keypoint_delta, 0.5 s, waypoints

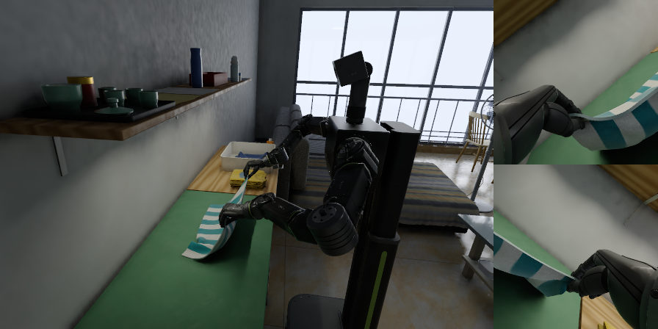R 14 550 1293, -44 90 -8, -90 -43 6, 0, tips 13 35 105, 18 45 106, 4 41 105, -11 38 102, -24 40 92. L -67 550 872, -41 88 22, 86 46 -23, 0, tips 12 -32 104, 18 -42 105, 3 -39 106, -11 -38 102, -24 -40 92. Base. Camera 1500, 1 35 94, 100 -2 0

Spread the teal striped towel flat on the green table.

R426428514502501497502501497t507546467i496471484m500489493r500500500l500500500 L432427508515503502514506502t508458470i496525485m502514491r500499500l500500500 B500500500
